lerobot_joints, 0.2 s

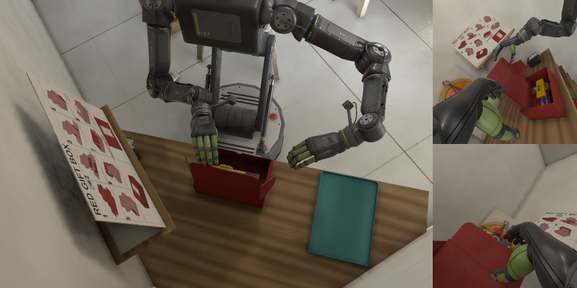R joints 37 0 -48 108 -27 -49 44, 554 108 1131, 81 34 -48, 44 20 88, 70, tips 15 4 125, 21 89 126, 4 89 125, -12 90 121, -28 91 108. L joints 30 73 -15 88 129 -70 -69, 473 369 1078, 30 -37 -88, -33 82 -46, 80, tips 15 1 125, 21 -94 125, 4 -94 125, -12 -95 122, -28 -95 107. Torso joints 450. Base. Camera 985 342 2315, -37 -18 -91, -25 96 -9
{"right_j1.pos": 37.2, "right_j2.pos": 0.2, "right_j3.pos": -47.6, "right_j4.pos": 107.6, "right_j5.pos": -26.8, "right_j6.pos": -48.5, "right_j7.pos": 43.6, "right_grip.pos": 73, "right_thumb_x.pos": 15.1, "right_thumb_y.pos": 4.5, "right_thumb_z.pos": 124.8, "right_index_x.pos": 20.7, "right_index_y.pos": 89.2, "right_index_z.pos": 125.7, "right_middle_x.pos": 4.2, "right_middle_y.pos": 89.4, "right_middle_z.pos": 125.3, "right_ring_x.pos": -12.4, "right_ring_y.pos": 90.1, "right_ring_z.pos": 121.5, "right_little_x.pos": -27.6, "right_little_y.pos": 91.4, "right_little_z.pos": 108.4, "left_j1.pos": 30.1, "left_j2.pos": 73.1, "left_j3.pos": -14.6, "left_j4.pos": 87.7, "left_j5.pos": 129.2, "left_j6.pos": -70.1, "left_j7.pos": -69.2, "left_grip.pos": 83, "left_thumb_x.pos": 14.9, "left_thumb_y.pos": 0.6, "left_thumb_z.pos": 124.5, "left_index_x.pos": 21.1, "left_index_y.pos": -94.1, "left_index_z.pos": 125.3, "left_middle_x.pos": 3.5, "left_middle_y.pos": -94.3, "left_middle_z.pos": 125.0, "left_ring_x.pos": -12.4, "left_ring_y.pos": -95.2, "left_ring_z.pos": 121.9, "left_little_x.pos": -28.0, "left_little_y.pos": -95.3, "left_little_z.pos": 107.0, "t1.pos": 450.2, "forward.pos": 0.0, "left.pos": 0.0, "turn_left.pos": 0.0}

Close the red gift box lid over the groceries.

{"right_j1.pos": 36.6, "right_j2.pos": 0.2, "right_j3.pos": -47.0, "right_j4.pos": 105.2, "right_j5.pos": -27.9, "right_j6.pos": -45.6, "right_j7.pos": 44.6, "right_grip.pos": 73, "right_thumb_x.pos": 15.2, "right_thumb_y.pos": 4.3, "right_thumb_z.pos": 124.8, "right_index_x.pos": 20.7, "right_index_y.pos": 89.1, "right_index_z.pos": 126.0, "right_middle_x.pos": 4.2, "right_middle_y.pos": 88.9, "right_middle_z.pos": 125.3, "right_ring_x.pos": -12.5, "right_ring_y.pos": 89.9, "right_ring_z.pos": 121.5, "right_little_x.pos": -27.6, "right_little_y.pos": 91.4, "right_little_z.pos": 108.8, "left_j1.pos": 30.1, "left_j2.pos": 73.1, "left_j3.pos": -14.6, "left_j4.pos": 87.7, "left_j5.pos": 129.2, "left_j6.pos": -70.1, "left_j7.pos": -69.2, "left_grip.pos": 83, "left_thumb_x.pos": 15.0, "left_thumb_y.pos": 0.5, "left_thumb_z.pos": 124.6, "left_index_x.pos": 21.1, "left_index_y.pos": -94.3, "left_index_z.pos": 125.3, "left_middle_x.pos": 3.5, "left_middle_y.pos": -94.5, "left_middle_z.pos": 125.0, "left_ring_x.pos": -12.4, "left_ring_y.pos": -95.3, "left_ring_z.pos": 121.9, "left_little_x.pos": -28.0, "left_little_y.pos": -95.4, "left_little_z.pos": 107.1, "t1.pos": 450.2, "forward.pos": 0.0, "left.pos": -0.1, "turn_left.pos": 0.0}
